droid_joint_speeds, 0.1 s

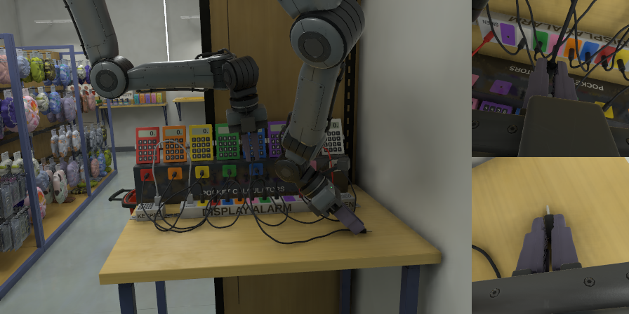R joints 36 19 -97 57 -17 -71 -28, 453 -251 818, 44 -56 -70, -79 -62 0, 10. L joints 9 4 -46 94 -55 -93 -28, 346 -15 973, 21 8 -97, -77 62 -12, 10. Torso joints 667. Base. Camera -306 -734 1185, 62 75 -22, 76 -65 -4

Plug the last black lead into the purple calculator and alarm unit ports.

[-0.01, 0.42, 0.66, 0.68, -0.56, 0.10, 0.28, 0.99, -0.01, -0.02, 0.03, 0.01, -0.01, -0.03, -0.02, 1.00, -0.009, 0.000, 0.000, 0.00]
